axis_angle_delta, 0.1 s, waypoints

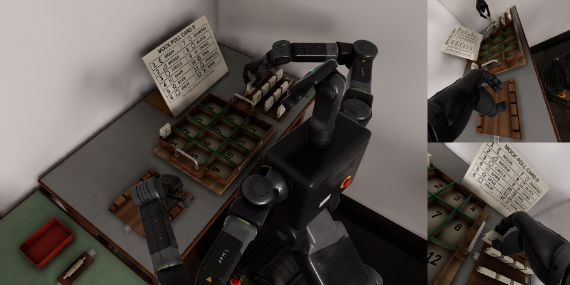R 487 -240 169, 0 0 -100, 98 19 0, 10, tips 15 34 124, 24 59 126, 6 60 125, -10 43 56, -22 42 51. L 255 347 165, 0 0 -100, -54 84 0, 30, tips 15 -25 124, 24 -70 125, 7 -69 125, -10 -41 66, -22 -39 60. Base. Camera -261 634 1150, 48 -42 -77, -66 -75 1

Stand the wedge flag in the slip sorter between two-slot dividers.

right position: 1.4 3.4 0.0; rotation: -0.95 -0.15 0.29 0.3; gripper: 0.0; thumb: 0.1 1.2 -0.3; index: -0.1 -0.7 -0.2; middle: 0.0 -0.6 -0.2; ring: 0.0 0.0 0.0; little: 0.1 -0.1 0.1
left position: -0.1 0.0 0.0; rotation: -0.27 -0.93 0.27 0.1; gripper: 3.0; thumb: 0.0 0.1 0.0; index: 0.0 0.0 0.0; middle: 0.0 0.0 0.0; ring: 0.0 0.0 -0.1; little: 0.0 0.0 0.0
base: 0.0 0.0 0.0
